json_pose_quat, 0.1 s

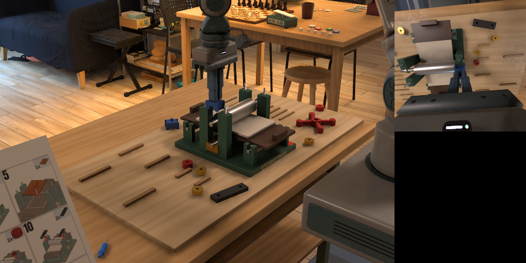R 502 77 187, -1 0 -100, -1 100 0, 7. Base. Camera -227 935 615, 61 -67 -42, -74 -67 -2
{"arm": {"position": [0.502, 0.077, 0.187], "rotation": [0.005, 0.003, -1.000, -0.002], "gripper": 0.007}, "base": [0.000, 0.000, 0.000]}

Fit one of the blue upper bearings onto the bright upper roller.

{"arm": {"position": [0.501, 0.077, 0.183], "gripper": 0.000}}
